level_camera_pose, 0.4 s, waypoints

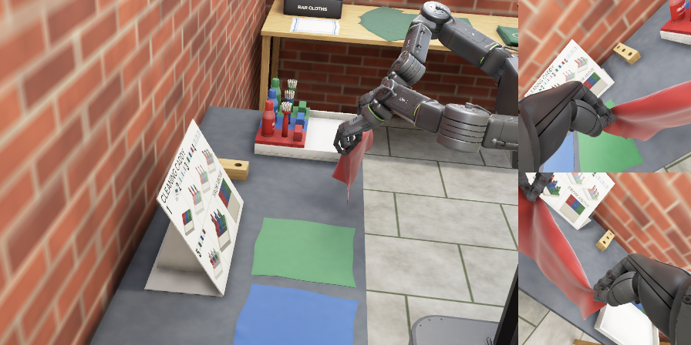R 361 779 1670, 0 100 0, -99 0 13, 0, tips 12 29 106, 20 39 105, 6 42 106, -9 36 47, -18 35 43. L 276 778 1485, 0 100 0, 99 0 -13, 0, tips 11 -38 100, 19 -34 102, 5 -47 104, -8 -36 47, -18 -35 43. Base. Camera 996, 2 50 87, 100 -4 0
R590695668500600500401500513000t500500500i500500500m500500500r500500500l500500500 L569695621500600500599500487000t500500500i500500500m500500500r500500500l500500500 B500500500

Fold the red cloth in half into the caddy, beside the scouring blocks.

R590695667t505534483i494486493m497484490r500499500l501499501 Lt505484492i495508495m500509496
